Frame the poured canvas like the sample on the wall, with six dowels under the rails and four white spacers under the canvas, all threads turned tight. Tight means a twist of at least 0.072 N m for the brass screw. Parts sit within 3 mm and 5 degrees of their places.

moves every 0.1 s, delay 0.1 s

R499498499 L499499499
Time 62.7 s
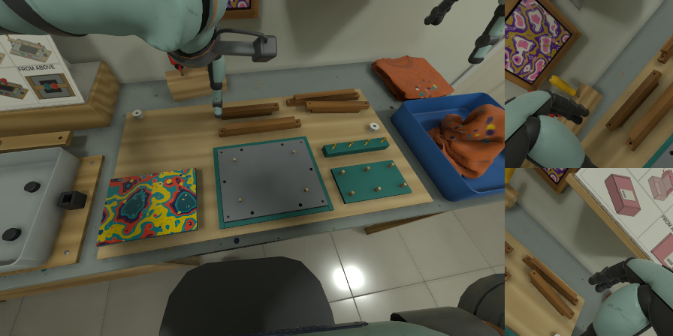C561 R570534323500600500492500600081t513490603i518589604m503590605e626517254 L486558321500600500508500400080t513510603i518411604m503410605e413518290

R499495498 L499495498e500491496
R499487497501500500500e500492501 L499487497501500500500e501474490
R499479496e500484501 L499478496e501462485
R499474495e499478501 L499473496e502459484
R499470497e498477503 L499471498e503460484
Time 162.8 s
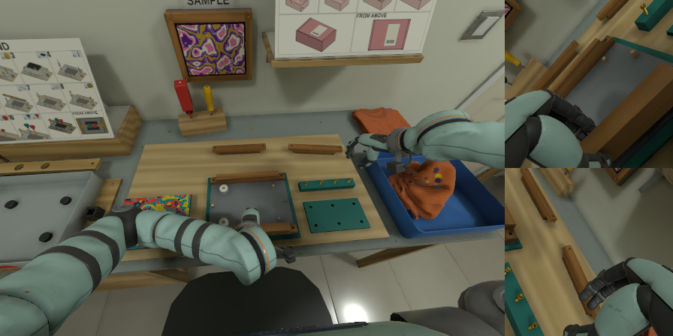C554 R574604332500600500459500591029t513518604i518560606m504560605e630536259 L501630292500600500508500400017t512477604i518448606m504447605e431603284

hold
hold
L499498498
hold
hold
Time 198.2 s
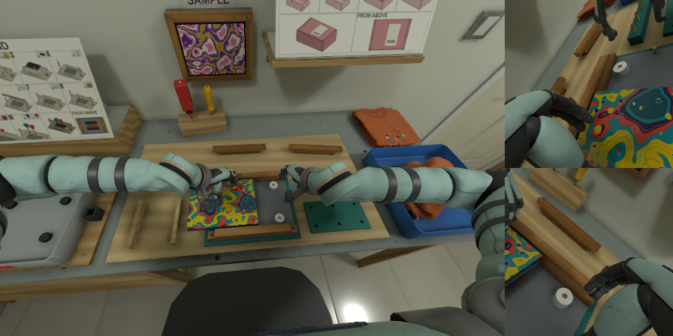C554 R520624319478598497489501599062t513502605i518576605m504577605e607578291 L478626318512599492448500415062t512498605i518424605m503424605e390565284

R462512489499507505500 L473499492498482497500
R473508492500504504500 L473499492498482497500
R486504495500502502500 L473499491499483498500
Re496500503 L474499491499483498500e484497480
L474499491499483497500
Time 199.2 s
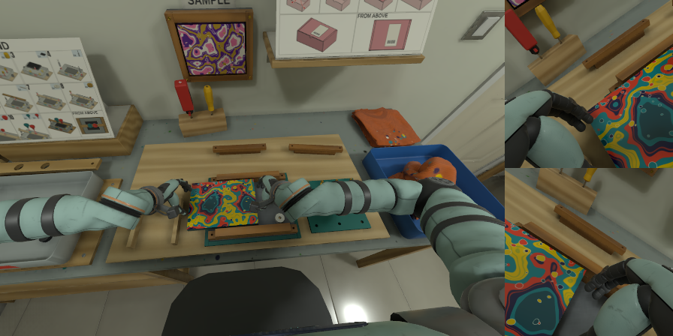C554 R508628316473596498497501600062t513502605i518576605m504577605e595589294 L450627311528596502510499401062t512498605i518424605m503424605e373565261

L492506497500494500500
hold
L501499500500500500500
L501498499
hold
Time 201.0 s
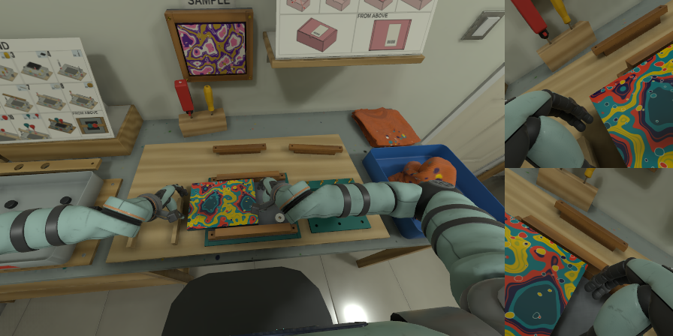C554 R508633316473596498497501600062t513502605i518576605m504577605e596591292 L449633310528596503515499401062t512498605i518424605m503424605e374570260

R497507499 L504507499
R496503499 L504502499
R495500499 L505500499
R495498499 L506499499
R497498499 L505498500
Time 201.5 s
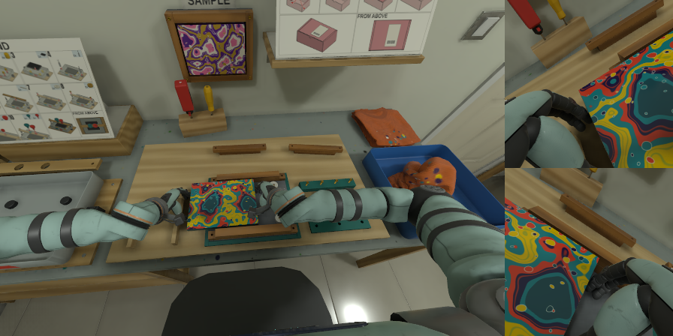C554 R506637316473596498497501600062t512502605i517576605m504576605e593593292 L451636310528596503515499401062t512498604i518424605m503424605e376573261

R498496499t501501500i500499500m500499500 L504496500
R498491498t501506500i501496500m500497500 L503491499t502500500
R502486498t502509500i501494500 L505485499t503500500
R510483499t502507500 L512482500i502500500
R519485500t502503500i501498500 L521485501t504500500
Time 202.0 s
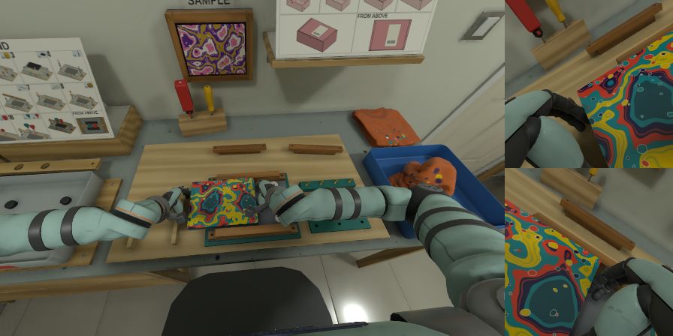C554 R506633316473596498497501600053t511508605i516573605m504574605e595591292 L453633310528596503515499401062t511498604i517424605m503424605e377572263

R527491501t501499500i501500500m500501500e526482494 L529491502
R532497501t501497500i501501500e530481490 L533496502500501500500t504499500
R533499501500500500500t501496500i501501500e530481486 L534497502
R529499501i501502500m500501500e526483486 L530499502
R521500500t501497500m500501500e518487489 L522501501
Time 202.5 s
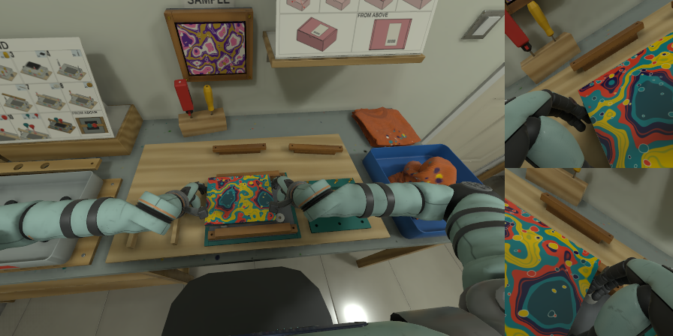C554 R521630317473596498497501600055t512507605i517574605m504575605e610582286 L468630312528596502514498401061t512498604i518424605m503424605e387580274

R512501499500500500500 L513501500
R504500499t501498500 L506499499
Rt501498500m500501500 L501499499
Lt503499501
R500498499
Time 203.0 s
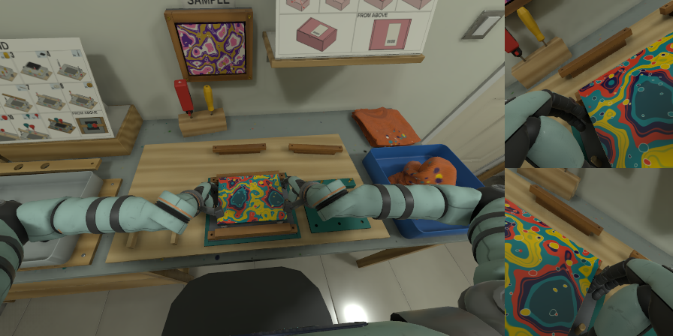C554 R526631317473596498497501600058t512505605i517575605m504576605e612580284 L473631312528596502514498401061t513498604i518423605m503424605e391583276

R500500499500500499500 L500500499500500501500
R498504500500500496500 L500504499500499504500
R497508500501499494500 L500508499500499506500t502500500e508503506
R497509500501499494500 L500509499500500506500i499500500
R498508499501500494500 L501508499499500506500
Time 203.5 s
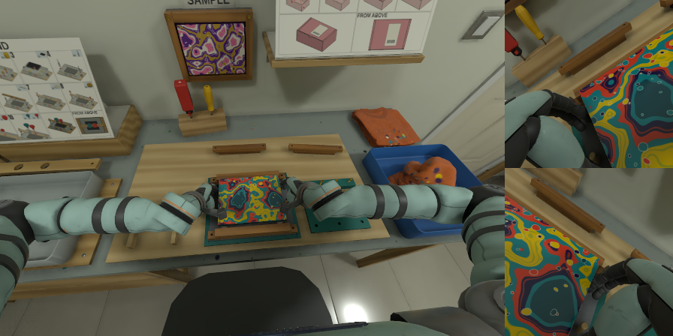C554 R526634317479598498497501600059t512504605i517575605m504576605e609583286 L473634312522598503515499401061t513498605i518424605m503424605e393584278

R499505498501500494500 L501505499499499506500
R499502499500500495500 L501502499500500505500t501500500
R499500499500500498500
hold
L500499499
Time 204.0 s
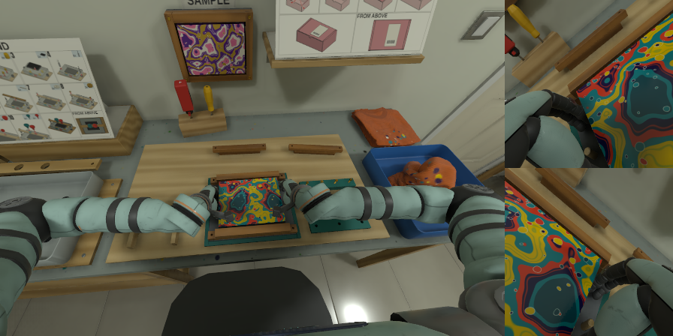C554 R525636317486599499497500600059t512504605i517575605m504576605e607585287 L473636312514599502515500401061t513498604i517423605m503424605e396586280

hold
Lt501500499
hold
L500499499
L499499499
hold
L500499499t500499500
hold
Rt500504500i500495500m500494500 Lt500500501i500499500m500499500
R503499499t501509500i500492500m500493500 L498499499t500505501i501495500m500495500
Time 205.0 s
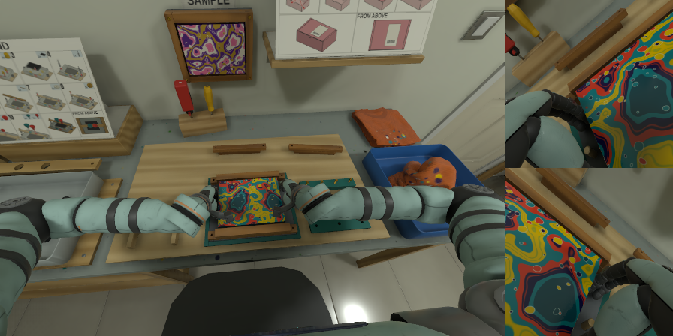C554 R525636317486599499497500600058t512504605i517574605m504575605e607585287 L473636312514599502515500401061t513498604i517423605m503424605e396586280

R505499500t501514499i500489500m500492500 L495499499t500506500i501494500
R506498500t501515498i500490499m500494499 L493498498i500496500
R506497500t501514498i500490499m500493499 L494497498t500501500i500499500
R503495499t499496500i500501500m500500501 L496495499i500501500
R501495499t499491501i501505501m500501501
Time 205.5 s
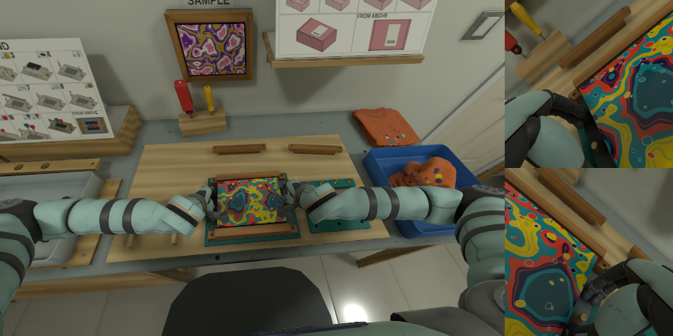C554 R528636318486599499497500600033t513519604i517562605m504566605e609583286 L470635312514599502515500401071t513503605i518419605m503419605e393584278

hold
hold
R501486499i500501500 L501485499
R503475501 L499473500
R509480513500500499500 L485474503500502501500
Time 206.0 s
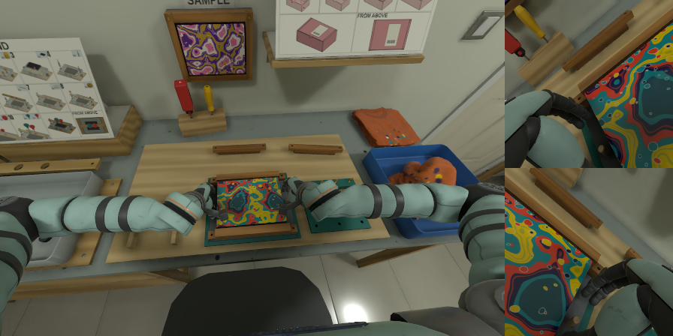C554 R529629319486599499497500600042t513512604i518566605m504566605e610580287 L469629312514599502514500401071t513502605i518419605m503419605e393582279

R516490526500501498500 L470481506499506502500
R520496534500502497500 L460483508499508503500
R523498538500502497500 L456482508500509503500
R525499539500502497500 L455481507500509503500e469458470
R525499540501502497500 L455481506500509503500e474457468
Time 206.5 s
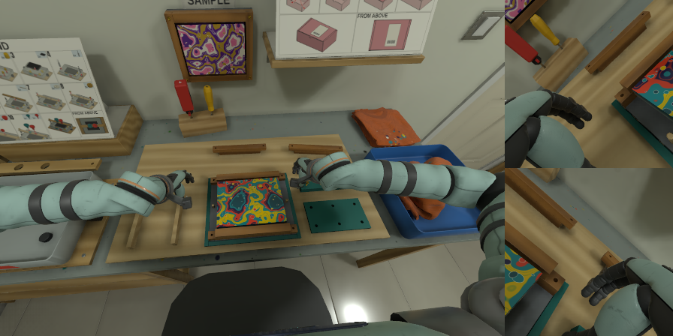C554 R540628336491600499500501600042t513512604i518567605m504566605e614571287 L449620316509600499500499400071t513502605i518419605m503419605e376562267

R525500540501502497500 L455481505501509503500
R525500540501502497500e496492507 L455481504501509503500
R525501540501502497500e495493508 L454482503500509503500
R524502540501502497500 L454482502500509503500
R523502538501502497500 L456482501501508503500
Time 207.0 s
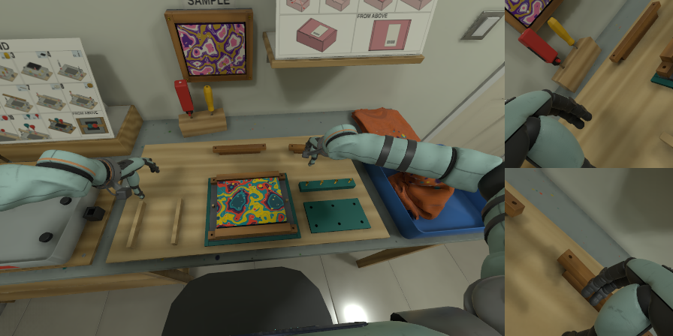C554 R555630362497600499504501600042t513512604i518567605m504566605e612568291 L421610319503600499482500402071t513502605i518419605m503419605e367542247

R522501536501501497500 L459483500501508503500
R518502527501501497500 L467486499501507502500
R512502518 L477489499501505501500
R506501509 L489494499500502501500
hold
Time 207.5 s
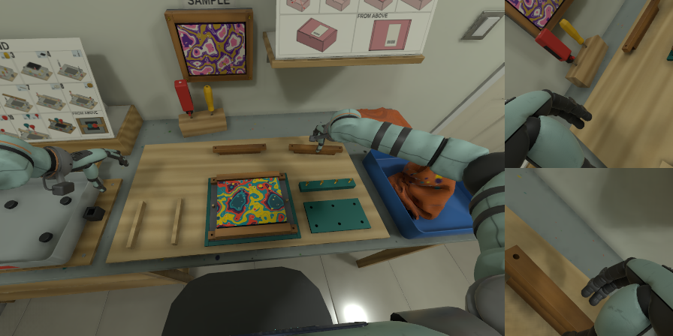C554 R562631373500600500505500600042t513512604i518567605m504566605e608568294 L408605319501600500474501404071t513502605i518419605m503419605e367533237

hold
hold
hold
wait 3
R501503499500501500500t500505500i500495500m500495500
R502507499
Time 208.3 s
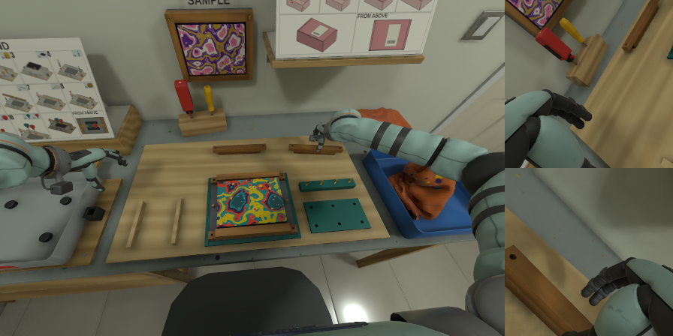C554 R562632373500600500505500600040t513513604i518566605m504565605e608569294 L408605319500600500474500404071t513502605i518419605m503419605e367533237

R501507499t500505500i500495500m500495500
R501505499t500504500i500495500m500495500
R501502499t500504500i500495500m500495500
R500500499t500504500i500495500m500495500
Rt500504500i500495500m500495500
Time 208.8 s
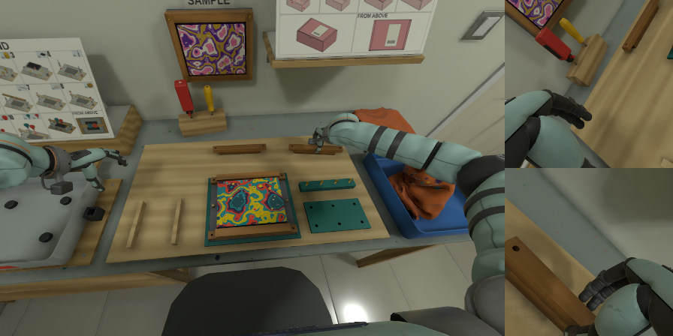C554 R563635373500600500506500600025t513520604i518557605m504557605e608570294 L408605319500600500474500404071t513502605i518419605m503419605e367533237

Rt500504500i500495500m500495500
Rt500504500i500494500m500495500
Rt500499500i500496500m500499500
Rt500505499i500497499m500498499
Rt501512497i499494497m500497498
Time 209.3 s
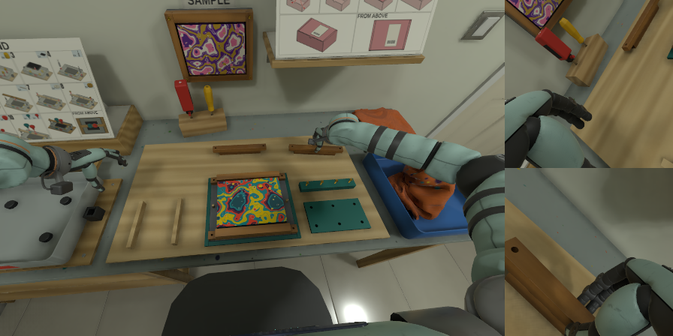C554 R563635373500600500506500600019t513521605i518553606m504553605e608570294 L408605319500600500474500404071t513502605i518419605m503419605e367533237

Rt501517496i499492497m500496498
R501497499t501515496m500496498
R500494499t501515496i500490497m500494498
R499489498500499500500
R495486490500493500500
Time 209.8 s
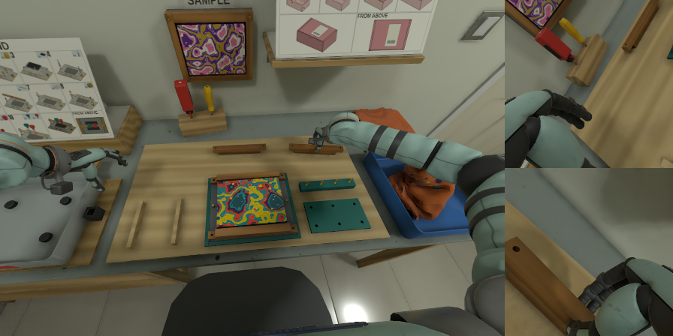C554 R562632372500600500504500600017t513523604i518553605m504553605e608569294 L408605319500600500474500404071t513502605i518419605m503419605e367533237

R491484483500486500500
R489483479500483500500 L501498498
R489483479500482500500
R489483479500482500500
R488484479499482500500
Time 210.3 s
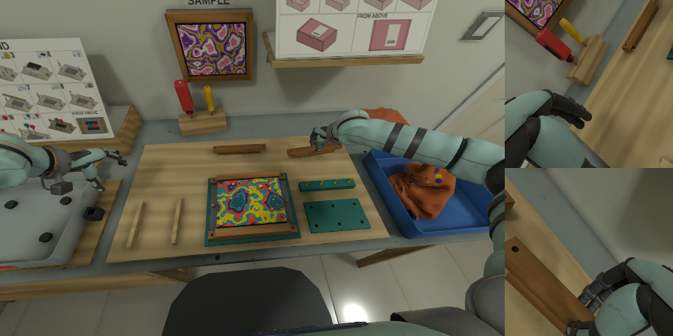C554 R556624362500600501472499596017t513523604i518552605m504553605e615563289 L408605319500600500474500404071t513502605i518419605m503419605e367533237

R488488479499482500500
R489492479500482500500
R489495479500482501500
R489497479499482501500
R488498479499483500500
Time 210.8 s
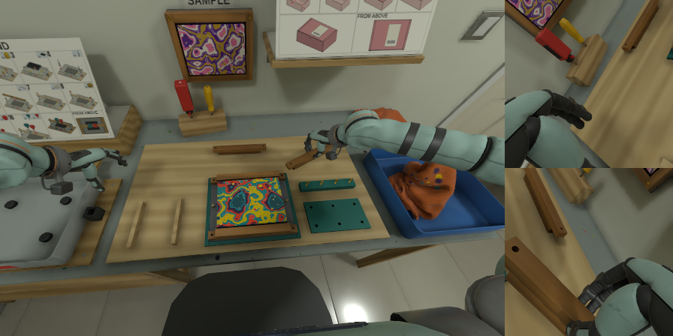C554 R550621352500600500444500583017t513523604i518552605m504553605e618559286 L408605319500600500474500404071t513502605i518419605m503419605e367533237

R488499480500483500500e502493499
R488499479500482500500e501494500
R489498479499482500500
R489498479499482500500
R489498479500483500500
